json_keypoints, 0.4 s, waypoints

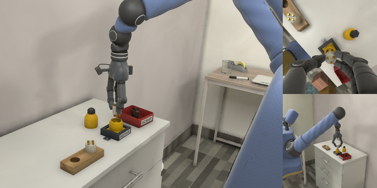R 658 -5 116, 1 -1 -100, 88 -48 1, 22, tips 0 -23 175, 15 21 178, -15 22 177. Base. Camera -102 736 553, 62 -71 -34, -74 -67 7
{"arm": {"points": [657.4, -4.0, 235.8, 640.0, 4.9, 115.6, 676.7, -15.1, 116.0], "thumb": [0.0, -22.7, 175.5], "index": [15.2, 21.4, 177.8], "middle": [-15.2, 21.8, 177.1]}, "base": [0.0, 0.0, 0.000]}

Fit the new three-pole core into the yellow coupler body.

{"arm": {"points": [657.1, -3.6, 233.4, 646.6, 1.6, 113.2, 670.4, -11.5, 113.6], "thumb": [0.0, 3.2, 163.7], "index": [15.2, -0.5, 169.7], "middle": [-15.2, 2.1, 169.9]}, "base": [0.0, 0.1, 0.000]}
